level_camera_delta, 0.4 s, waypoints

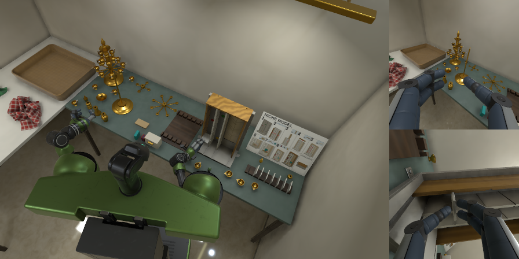R 137 1382 834, 68 -9 73, -8 -100 -5, 10, tips 0 -14 145, 12 13 146, -12 13 147. L -513 1055 797, -12 35 93, 99 0 13, 34, tips 0 26 145, 12 -25 147, -12 -25 146. Base. Camera 2276, 5 83 56, 100 -6 0

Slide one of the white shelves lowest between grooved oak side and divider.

R508510489485501507501t500499501i500501501m500502500 L500500500499501501499t500500500i500500500m500500500 B500500500
